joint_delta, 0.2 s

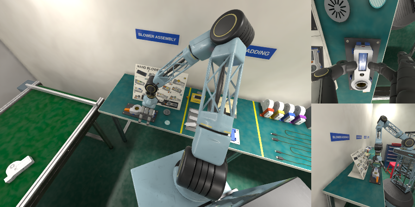R joints 41 52 49 124 114 -33 92, 590 28 873, 2 13 -99, -80 60 6, 26, tips 0 -27 157, 30 104 173, 0 22 161, -30 109 169. Torso joints 570. Camera 11 178 1715, 59 -21 -78, -33 -94 0

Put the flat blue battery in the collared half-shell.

R504496506501506497496501t500501501i500504497m500500500r500501499
